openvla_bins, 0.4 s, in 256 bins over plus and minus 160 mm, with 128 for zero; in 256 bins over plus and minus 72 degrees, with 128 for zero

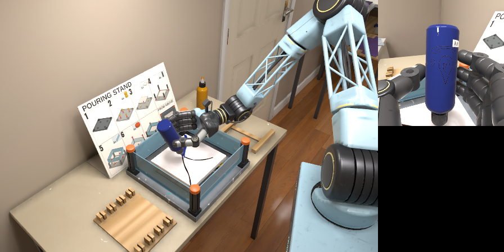R -54 37 1099, -86 37 -35, -50 -54 68, 46, tips 0 -35 176, 30 34 178, 0 33 178, -30 32 178. Base. Camera 897, 0 -78 -62

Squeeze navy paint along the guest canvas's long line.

130 137 117 128 128 128 52 128 128 128 128 128 128 128 128 128 128 128 128 128 128 128
